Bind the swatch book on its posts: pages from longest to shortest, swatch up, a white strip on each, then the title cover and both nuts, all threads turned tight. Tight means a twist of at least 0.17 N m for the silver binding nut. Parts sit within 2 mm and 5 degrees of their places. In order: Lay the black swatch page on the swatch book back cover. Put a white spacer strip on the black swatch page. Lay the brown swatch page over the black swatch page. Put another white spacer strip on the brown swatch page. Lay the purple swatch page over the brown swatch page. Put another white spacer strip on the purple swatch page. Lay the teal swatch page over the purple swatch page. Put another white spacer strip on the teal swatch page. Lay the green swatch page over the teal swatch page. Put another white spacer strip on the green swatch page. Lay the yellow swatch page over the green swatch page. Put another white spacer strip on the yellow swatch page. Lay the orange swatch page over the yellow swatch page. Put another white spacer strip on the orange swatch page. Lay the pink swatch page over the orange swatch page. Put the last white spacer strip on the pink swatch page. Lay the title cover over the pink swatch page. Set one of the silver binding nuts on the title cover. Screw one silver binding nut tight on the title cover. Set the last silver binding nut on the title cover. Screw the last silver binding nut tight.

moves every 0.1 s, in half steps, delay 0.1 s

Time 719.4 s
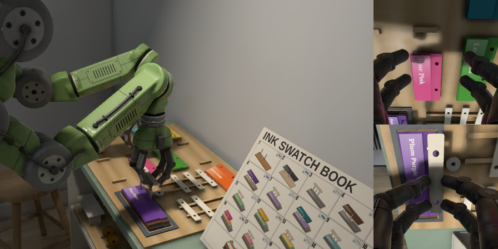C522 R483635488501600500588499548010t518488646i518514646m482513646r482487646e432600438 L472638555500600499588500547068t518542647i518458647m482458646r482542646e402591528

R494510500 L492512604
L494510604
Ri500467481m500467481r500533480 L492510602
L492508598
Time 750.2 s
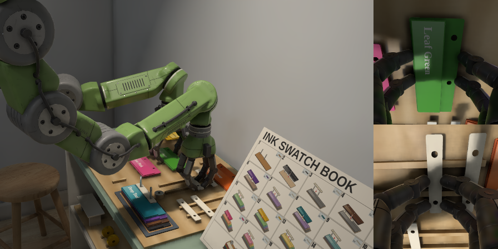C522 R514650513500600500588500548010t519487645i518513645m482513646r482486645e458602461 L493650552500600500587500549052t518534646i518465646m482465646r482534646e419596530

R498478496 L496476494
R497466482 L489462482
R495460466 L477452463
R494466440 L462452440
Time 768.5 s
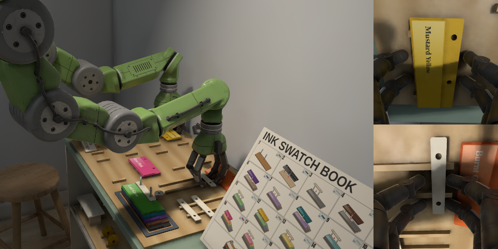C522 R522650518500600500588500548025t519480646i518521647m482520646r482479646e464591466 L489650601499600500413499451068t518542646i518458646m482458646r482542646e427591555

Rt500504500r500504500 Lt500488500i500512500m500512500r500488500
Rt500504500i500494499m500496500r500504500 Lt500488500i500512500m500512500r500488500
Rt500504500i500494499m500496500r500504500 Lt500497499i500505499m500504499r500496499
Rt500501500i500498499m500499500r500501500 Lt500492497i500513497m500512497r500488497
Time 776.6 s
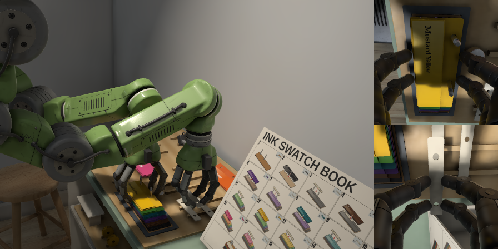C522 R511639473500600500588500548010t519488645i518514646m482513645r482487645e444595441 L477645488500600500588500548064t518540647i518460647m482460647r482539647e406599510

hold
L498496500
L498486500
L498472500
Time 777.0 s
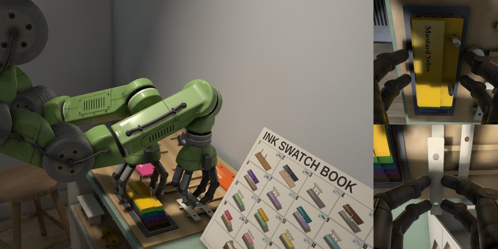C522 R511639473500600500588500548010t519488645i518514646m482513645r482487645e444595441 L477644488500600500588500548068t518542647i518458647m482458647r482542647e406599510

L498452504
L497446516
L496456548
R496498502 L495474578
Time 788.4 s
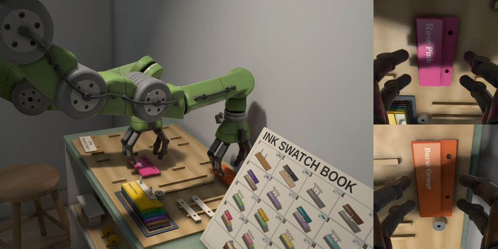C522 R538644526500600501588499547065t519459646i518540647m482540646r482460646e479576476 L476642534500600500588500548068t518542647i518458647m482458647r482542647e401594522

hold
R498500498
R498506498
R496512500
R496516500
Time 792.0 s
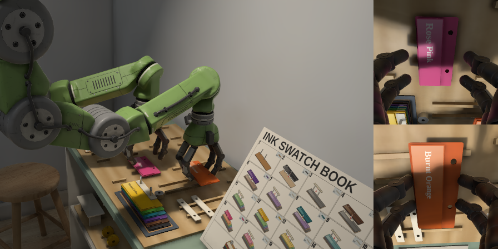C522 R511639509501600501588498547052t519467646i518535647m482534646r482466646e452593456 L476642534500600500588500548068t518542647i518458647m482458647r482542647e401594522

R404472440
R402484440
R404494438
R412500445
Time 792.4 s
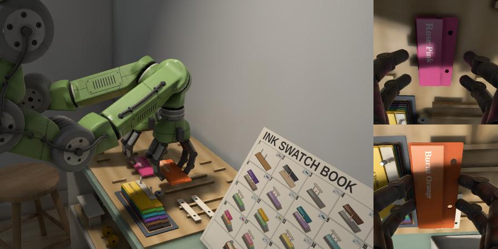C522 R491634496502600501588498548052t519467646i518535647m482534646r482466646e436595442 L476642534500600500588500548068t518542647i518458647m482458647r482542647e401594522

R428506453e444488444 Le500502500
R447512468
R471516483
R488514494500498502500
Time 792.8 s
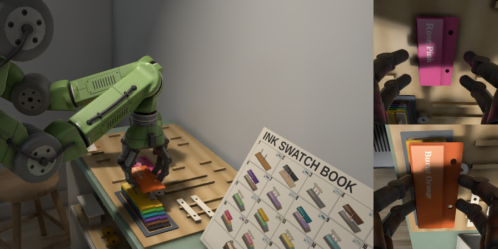C522 R478635488501600500588499548052t519467646i518535647m482534646r482466646e427594433 L476642534500600500588500548068t518542647i518458647m482458647r482542647e401595522

R496506498
hold
hold
hold
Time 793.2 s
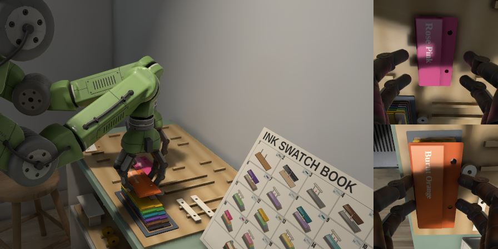C522 R478637488500600500587500549052t519467646i518535647m482534646r482466646e427595433 L476642534500600500588500548068t518542647i518458647m482458647r482542647e401595522

R498502500
R498504500500498500500
R498504500
R498504500500498500500
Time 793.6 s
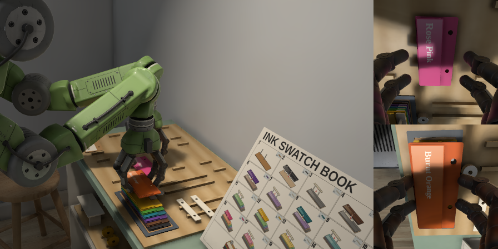C522 R477638488500600500587500549052t519467646i518535647m482534646r482466646e427595433 L476642534500600500588500548068t518542647i518458647m482458647r482542647e401595522

R498504500
R498506500
hold
hold
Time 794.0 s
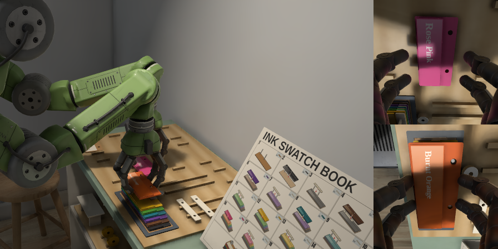C522 R477639488500600500587500550052t519467646i518535647m482534646r482466646e427596433 L476642534500600500588500548068t518542647i518458647m482458647r482542647e401595522

hold
R498502500
R498504500500498500500
R498508500
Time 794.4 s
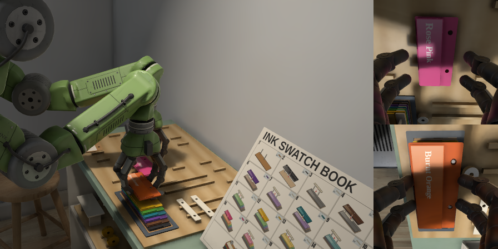C522 R477639488500600500587500550052t519467646i518535647m482534646r482466646e427596433 L476642534500600500588500548068t518542647i518458647m482458647r482542647e401595522

R498512500
R498516498
R498516498
R498514500
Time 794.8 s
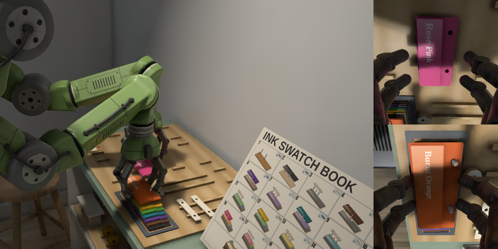C522 R477643488500600500586500551052t519467646i518535647m482534646r482466646e427597432 L476642534500600500588500548068t518542647i518458647m482458647r482542647e401595522

R498508500
R498504500
hold
hold
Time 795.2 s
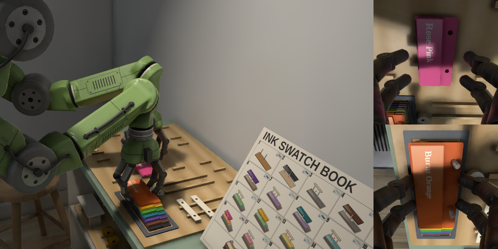C522 R477644488500600500586500551053t519466646i518535647m482534646r482465646e426598432 L476642534500600500588500548068t518542647i518458647m482458647r482542647e401595522

hold
Rt500507499i500489498m500489498r500510498
Rt500501500i500499500m500499500r500501500
Rt500499500i500501500m500501500r500499500
Rt500498500i500502500m500502500r500499500
Rt500498500i500502500m500502500r500498500
Rt500497500i500502500m500502500r500498500
Rt500496500i500504500m500504500r500496500
Ri500502500m500503500r500497500
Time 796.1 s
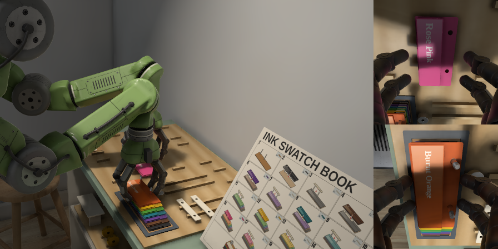C522 R477644488500600500586500551061t519462647i518539647m482538647r482462646e426598432 L476642534500600500588500548068t518542647i518458647m482458647r482542647e401595522

hold
hold
R500492498
R500482498
R500468498
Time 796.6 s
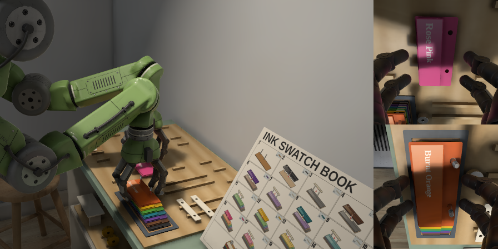C522 R477642488500600500586500551064t519460647i518540647m482540647r482460646e427597432 L476642534500600500588500548068t518542647i518458647m482458647r482542647e401595522

R504452498
R524450491
R555466480498502500500
R577486471
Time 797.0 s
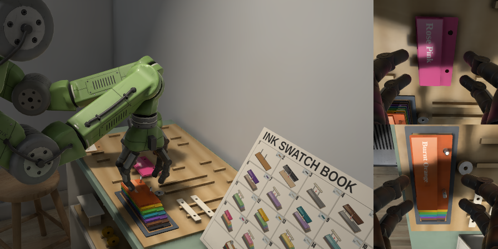C522 R483634486500600500586500550064t519460647i518540647m482540647r482460646e429593435 L476642534500600500588500548068t518542647i518458647m482458647r482542647e401595522

R585500467500502500500
R583514467
R579530469500502498500e539506516
R569536473
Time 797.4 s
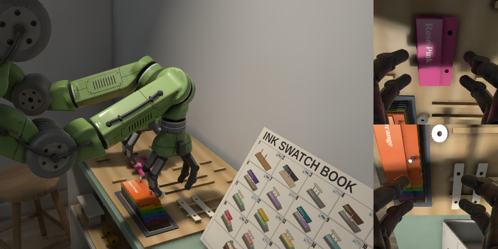C522 R501637479499600500587501549064t519460647i518540647m482540647r482460646e438593439 L476642534500600500588500548068t518542647i518458647m482458647r482542647e401595522

R557532478500502498500
R541524486
R524514491
R510508494
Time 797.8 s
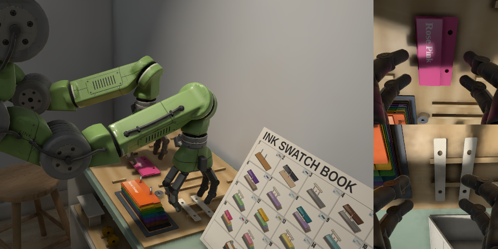C522 R510642476499600500587501548064t519460647i518540647m482540647r482460646e443594441 L476642534500600500588500548068t518542647i518458647m482458647r482542647e401595522

hold
hold
hold
hold
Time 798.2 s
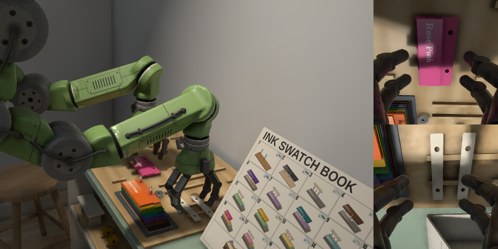C522 R511642475500600500587500548064t519460647i518540647m482540647r482460646e443594441 L476642534500600500588500548068t518542647i518458647m482458647r482542647e401595522

R500500502t500506500i500494500m500494500r500506500
Rt500511500i500489500m500489500r500511500
R498500502t500512500i500488500m500488500r500512500
R498502502t500512500i500488500m500488500r500512500
R498504500t500502500i500498500m500498500r500502500
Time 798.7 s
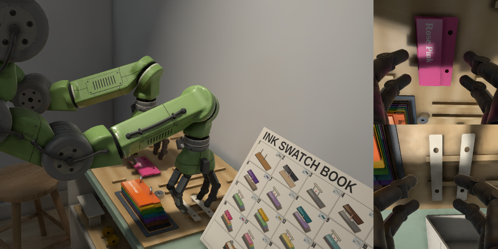C522 R511643476500600500588500548039t519473647i518528647m482528647r482472647e443595441 L476642534500600500588500548068t518542647i518458647m482458647r482542647e401595522

R498504500t500508498i500488497m500488497r500512497
R498506500t500502500i500498500m500498500r500502500
R498506500t500504500i500496500m500496500r500504500
R500506500t500504499i500493499m500494499r500506499
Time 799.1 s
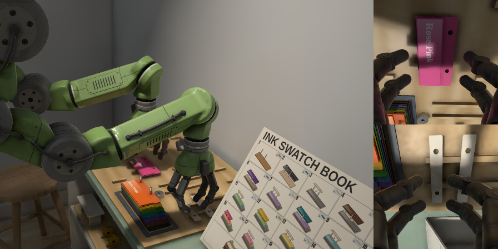C522 R511644476500600500587500549029t519478646i518523646m482523646r482477646e443595441 L476642534500600500588500548068t518542647i518458647m482458647r482542647e401595522

R500506500t500516494i500477491m500477491r500523491
R498508498t500501500i500498500m500498500r500501500
R498510498t500508498i500489497m500489497r500510497
R498512500t500492504i500512505m500512505r500488505
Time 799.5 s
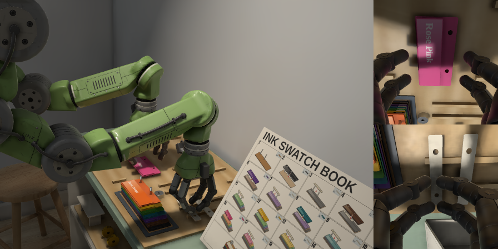C522 R511646476500600500588500548011t519485644i518512644m482512643r482487643e443596441 L476642534500600500588500548068t518542647i518458647m482458647r482542647e401595522

R498512500
R498512500
R498512500
R498508500
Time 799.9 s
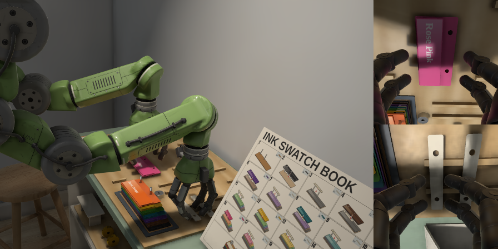C522 R511649476500600500587500548024t519480647i518520647m482520646r482480646e443597441 L476642534500600500588500548068t518542647i518458647m482458647r482542647e401595522

R498506500
hold
R498502500
hold
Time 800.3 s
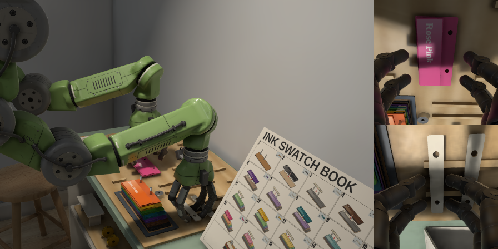C522 R511650476500600500587500548024t519480647i518520647m482520646r482479646e443598441 L476642534500600500588500548068t518542647i518458647m482458647r482542647e401595522

hold
Rt500499500
Rt500503500i500497500m500497500r500502500
Rt500506500i500495500m500495500r500504500
hold
Rt500505500i500495500m500495500r500505500
Ri500496500m500496500r500505500
Rt500506498i500493498m500494498r500506498
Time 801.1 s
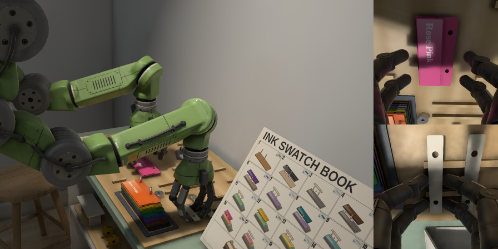C522 R510650476500600500587500548015t519484647i518516647m482515647r482484647e443598441 L476642534500600500588500548068t518542647i518458647m482458647r482542647e401595522

Rt500516493i500479490m500480491r500520491
Rt500518491i500476488m500477488r500523489
R500498498i500476488m500477488r500522489
R498488498t500520490i500472485m500473485r500527486
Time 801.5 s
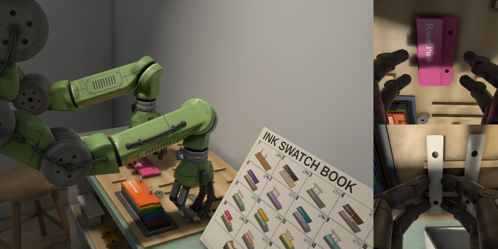C522 R511650476500600500587500548011t519487646i518514646m482513646r482486646e443598441 L476642534500600500588500548068t518542647i518458647m482458647r482542647e401595522

R496474500t500522489i500469483m500470484r500529484
R486456505t499523488i500467481m500469482r500531483
R476442511
R451436522
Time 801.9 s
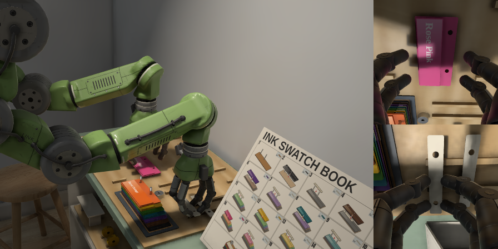C522 R509644476500600500587500548010t518487646i518514646m482513645r482486645e442595440 L476642534500600500588500548068t518542647i518458647m482458647r482542647e401595522

R427440533
R410462541
R406484542
R417502535
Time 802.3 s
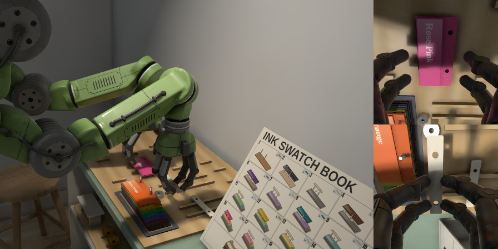C522 R494634483501600500587499548010t518487646i518514646m482513645r482486645e434593438 L476642534500600500588500548068t518542647i518458647m482458647r482542647e401595522

R437508528
R459514516
R482514507
R492510502
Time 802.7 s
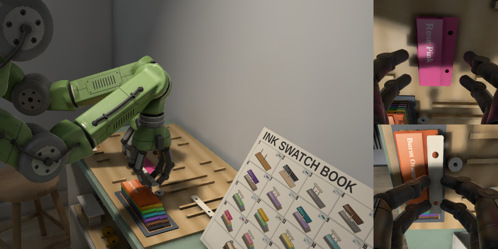C522 R483636488501600500587500548010t518487646i518514646m482513645r482486645e430595436 L476642534500600500588500548068t518542647i518458647m482458647r482542647e401595522

hold
hold
R500498500
hold
R500502500
